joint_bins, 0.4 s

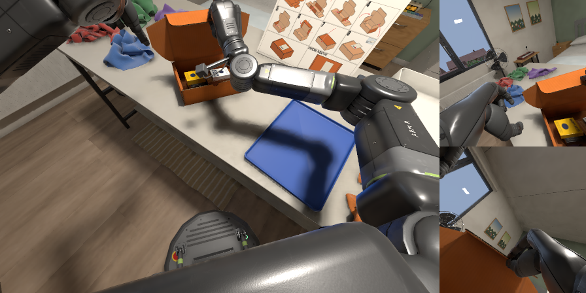R joints 85 40 -85 102 -33 -57 103, 690 -124 1010, 94 10 -34, 34 5 94, 0, tips 15 38 124, 17 52 126, 4 53 124, -12 51 122, -27 49 109. L joints 98 27 -66 106 38 -96 88, 602 71 1033, 39 -19 -90, -89 -34 -31, 26, tips 15 -18 124, 15 -75 125, 6 -43 74, -10 -40 66, -22 -39 59. Torso joints 182. Base. Camera 144 -17 1245, 45 -14 -88, -22 -97 4

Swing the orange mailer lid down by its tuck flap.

106 111 122 89 49 117 184 0 128 128 128 128 128 128 128 128 128 128 129 129 128 128 128 127 128 128 127 128 129 128 69 128 128 128 128 128 128 128 128 128 128 128 128 128 128 128 129 128 128 128
